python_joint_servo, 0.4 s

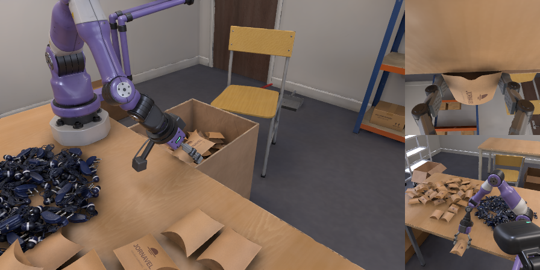R joints 6 37 117 -40 24 -79, 285 127 753, 0 59 -81, -100 -1 0, 67. Camera 715 -288 1171, -58 63 -52, 73 68 1
arm.servo_j([0.100, 0.650, 2.048, -0.691, 0.413, -1.382])
arm.gripper.move(0.067)

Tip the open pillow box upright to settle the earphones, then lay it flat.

arm.servo_j([-0.232, 0.500, 2.024, -0.284, 0.540, -1.191])
arm.gripper.move(0.063)
